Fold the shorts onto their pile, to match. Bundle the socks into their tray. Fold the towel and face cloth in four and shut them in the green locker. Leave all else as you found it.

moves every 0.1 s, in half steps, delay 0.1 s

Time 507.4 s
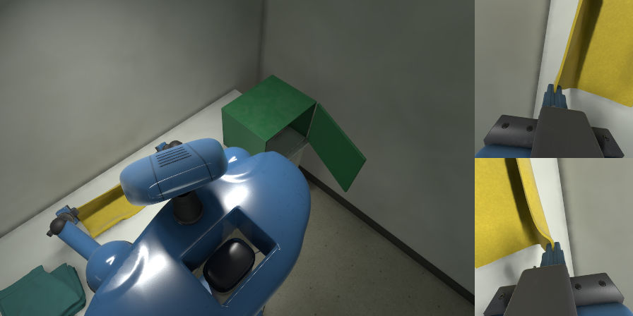C553 R387828497437571531449432552003e473793416 L298828410470571564551568448003e383790330

R531510469495500493500 L531512469493502493500
R527516472495500493500 L529518472495500493500
R522520476494500495500 L524520476496500496500
R520520480494500495500 L520520480496500496500
R513510487 L511510487
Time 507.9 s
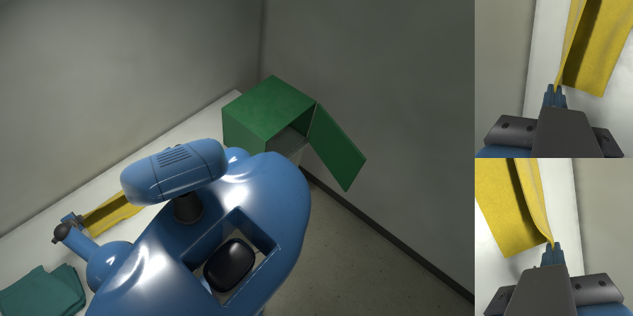C553 R394832490440575527445437555003e477797411 L305832403474575560554563445003e389794326

hold
R500500500
hold
L500500500
hold
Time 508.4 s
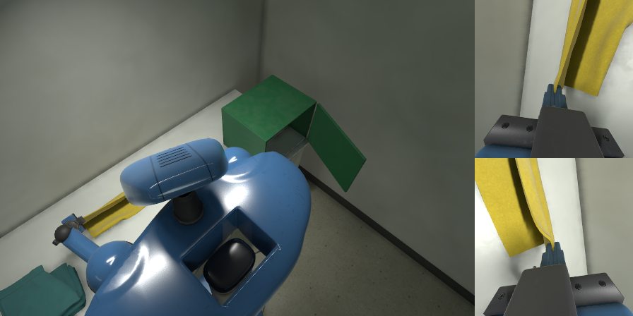C553 R394832490441576527445437555003e477797410 L305832402474575560555563445003e389794326

hold
hold
hold
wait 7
R500498500e500510500 Le498510502
Re498520502 L500498500e498520502
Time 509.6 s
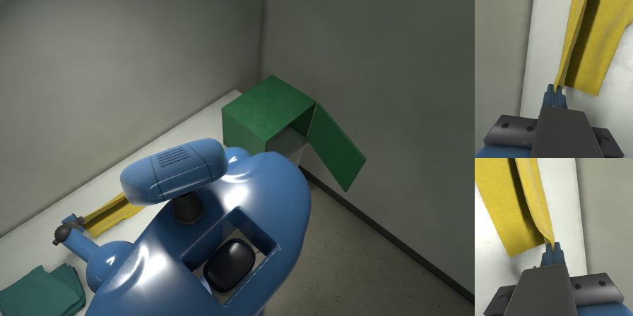C553 R394832490440576527445437555003e477797410 L305832402474575560555563445003e389795326

Re498526504 Le496526502
Re498528504 L500496500e496528504
Re497532506 Le494530503
Re495534506 Le493534505
Re495536508 Le492534505
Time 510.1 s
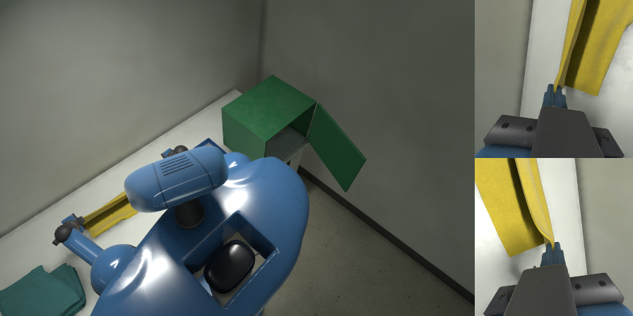C553 R394832490440576527445437555003e477806412 L305832402474575560555563445003e388804326

Re495536508 Le492534505
Re493534509 Le492534505
Re493532509 Le492532505
Re495528508 L500500500e492526505
Re495524506 Le492522505
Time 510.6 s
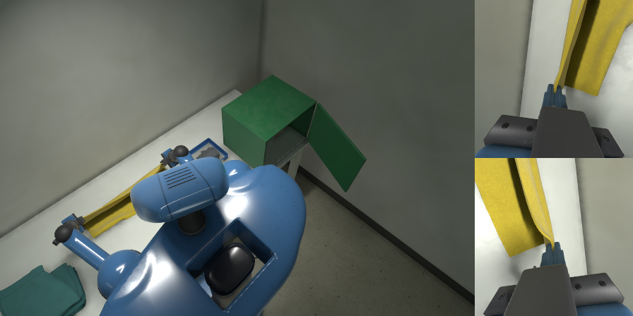C553 R394832490440576527445437555003e475815414 L306832402474575560555563445003e386813328

Re495518506 Le493518505
R502502500
Re500506502 Le498506502
R500500500
hold
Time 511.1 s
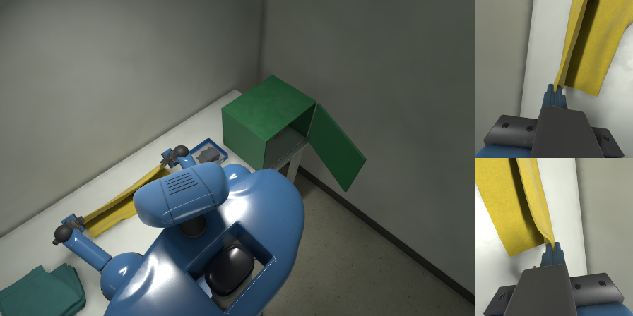C553 R395833490440576527445437555003e474818415 L305832402474575560555563445003e385816328

hold
hold
hold
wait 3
R502482498502500502500 L500484498
R502466498 L500466498502500502500
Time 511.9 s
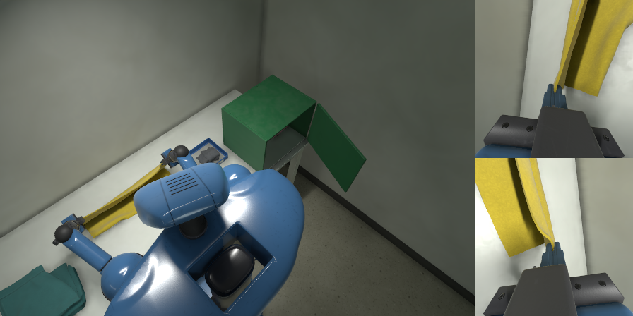C553 R395830489440575528446436555003e474818415 L305830402474575560554563445003e385815328

R502460498502500502500 L502458498504500504500
R502456498504500504500 L502458498
R504454496504500504500 L502454496504500502500
R504452496504500504500 L502450496504502504500
R506450497504500504500 L504450496504502504500
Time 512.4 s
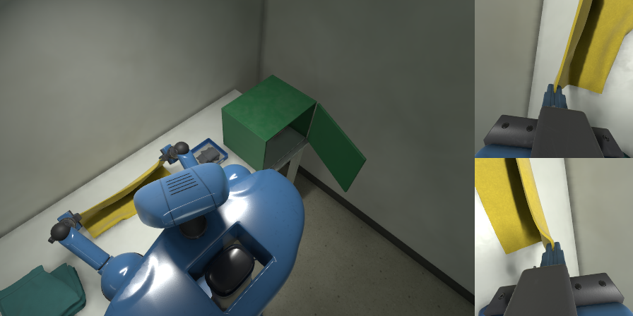C553 R395817489437572530448432552003e473817416 L306817401471572563551567447003e383814329

R507446495506500505500 L507446495506500505500
R509442493505500507500 L509442491507500507500
R509440491505500507500 L509440489507500507500
R509436489507500507500 L509438489507500507500
R509434491507500507500 L509434491505500507500
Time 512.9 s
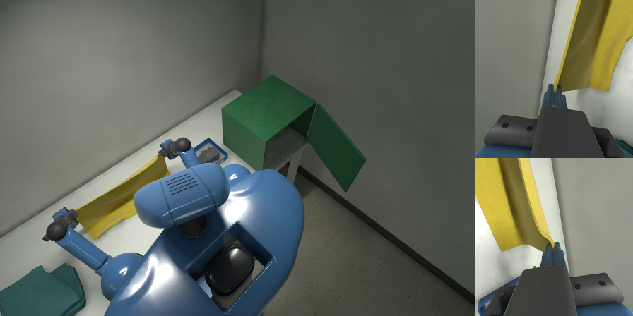C553 R398803487433567534452427549003e472816418 L308803399467567567548573451003e382814329

R505430494507500507500 L505428494507500507500
R500430500507500507500 L500430500507500507500
R493450507505500507500 L493450507505500507500
R486474517505500507500 L486476517506500505500
R471494530 L471494532506500505500
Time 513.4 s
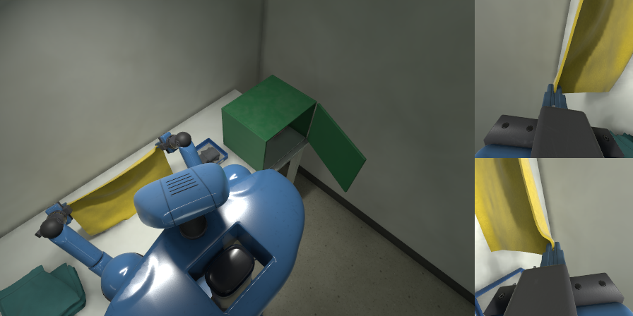C553 R397788488430560537456422544003e469812423 L307788400464561571544578455003e377810331

R460504541504500502500 L460504541
R460510541 L460510539
R467514535 L465514535
R471516528 L471516530
R476516526 L476518524
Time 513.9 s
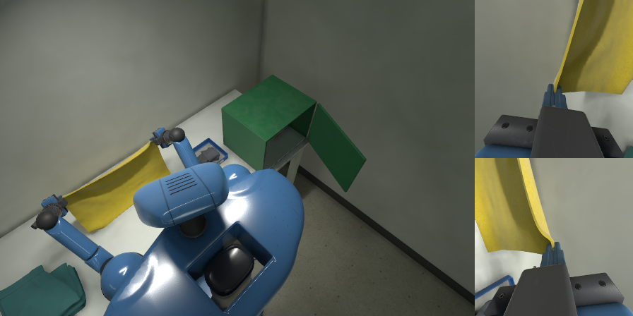C553 R386792498429559538457421543003e465808427 L297792411463560571543579456003e373805336

R478520524 L478518522
R480520520 L480518520
R489512511 L487514511
R498504504 L496504502
hold
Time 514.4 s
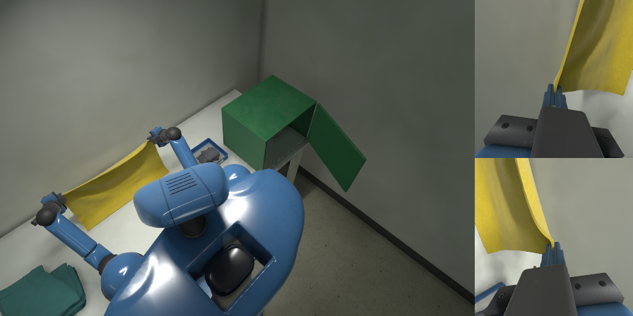C553 R382795502429559538457421543003e464807428 L293795415463560571543579456003e372804337

hold
hold
hold
hold
hold
